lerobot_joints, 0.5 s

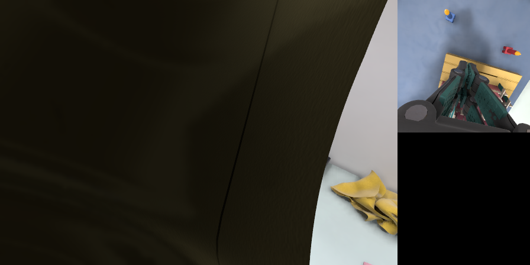R joints 135 8 31 95 -34 -53 -17, 767 -23 896, -1 0 -100, 85 -53 -1, 1. Torso joints 505. Camera 232 -288 1229, 83 18 -53, 25 -97 6
{"j1.pos": 135.1, "j2.pos": 7.6, "j3.pos": 31.3, "j4.pos": 95.0, "j5.pos": -34.0, "j6.pos": -52.6, "j7.pos": -16.7, "grip.pos": 1, "t1.pos": 504.6}

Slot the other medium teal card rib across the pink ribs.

{"j1.pos": 132.6, "j2.pos": 7.0, "j3.pos": 30.6, "j4.pos": 95.6, "j5.pos": -35.7, "j6.pos": -49.4, "j7.pos": -15.4, "grip.pos": 0, "t1.pos": 504.4}
